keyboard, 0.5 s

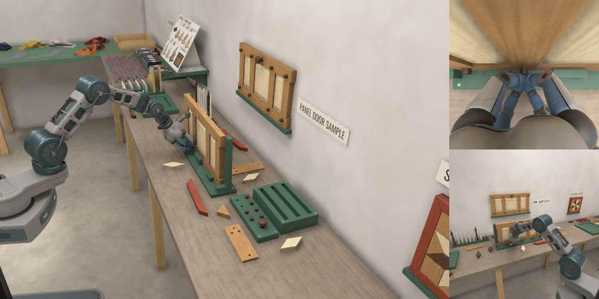R -157 841 1527, 52 83 21, -28 39 -88, 0, tips 0 -9 158, 10 0 157, 0 8 158, -9 0 158. Base. Camera 888, 1 49 87, 100 -2 0

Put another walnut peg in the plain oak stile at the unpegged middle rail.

> a39 r8 s51 k5 q12 j2 z36 thumb 0 -42 18 index 51 0 29 middle 0 54 29 ring -52 0 28 B 1 0 -0.1
